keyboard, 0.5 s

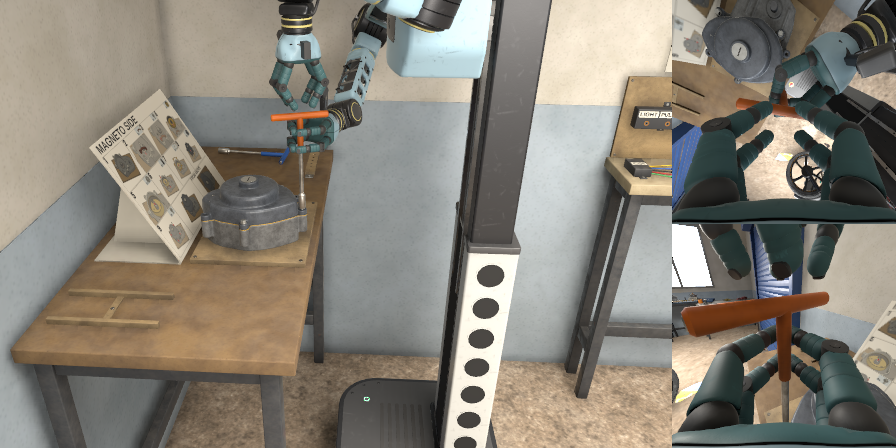R -78 427 1160, -45 -3 -89, -89 1 45, 0, tips 19 -8 130, 19 5 131, -19 8 130, -19 -6 130. L -72 345 1170, 1 100 0, 90 -1 44, 22, tips 19 19 131, 19 -19 131, -19 -20 131, -19 20 131. Base. Camera 1520, 0 47 88, 100 0 0

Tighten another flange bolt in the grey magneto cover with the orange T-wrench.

L> d1 q50
